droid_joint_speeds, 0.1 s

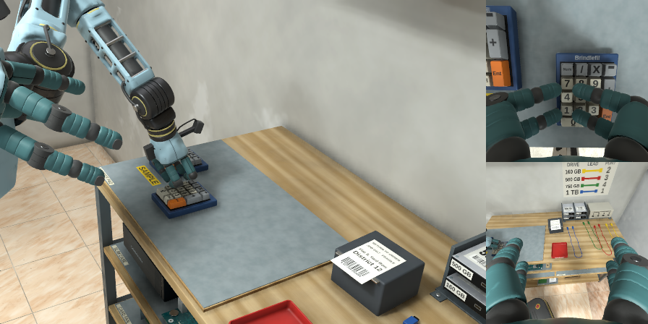R joints 77 36 -29 122 84 -84 112, 430 -33 464, 48 74 -48, 84 -55 -1, 112, tips 19 -66 131, 19 66 131, -19 66 131, -19 -66 131. L joints 55 141 -100 141 -119 43 -14, 161 510 46, 12 23 -96, 88 -48 -1, 11, tips 19 13 109, 19 -14 109, -19 -14 109, -19 14 109. Torso joints 715. Base. Camera 805 -400 705, -41 78 -48, 87 49 5

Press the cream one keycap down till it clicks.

[0.00, 0.00, 0.00, 0.00, 0.00, 0.00, 0.00, 0.00, 0.000, 0.000, 0.000, 0.000, 0.000, 0.000, 0.000, 0.000, 0.000, 0.000, 0.000, 0.000, 0.06, 0.03, -0.09, 0.05, -0.24, -0.01, 0.14, 0.99, 0.000, 0.000, 0.000, 0.000, 0.000, 0.000, 0.000, 0.000, 0.000, 0.000, 0.000, 0.000, 0.000, 0.000, 0.000, 0.00]
